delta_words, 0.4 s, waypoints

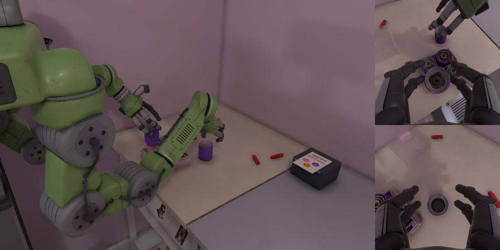R 77 554 961, 11 77 63, 99 0 -17, 72, tips 18 -44 146, 18 44 147, -18 44 146, -18 -45 146. L -119 509 946, 64 76 6, 9 0 -100, 50, tips 18 33 147, 18 -33 146, -18 -34 146, -18 34 147. Base. Camera 654, 0 47 88, 100 -1 0

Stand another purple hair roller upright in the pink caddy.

R left 1 down 9 open 1t500500500i500500500m500500500r500500500 L right 1 down 20 away 1 tipaway 0 close 1i500500500m500506499r500495499 B500500500
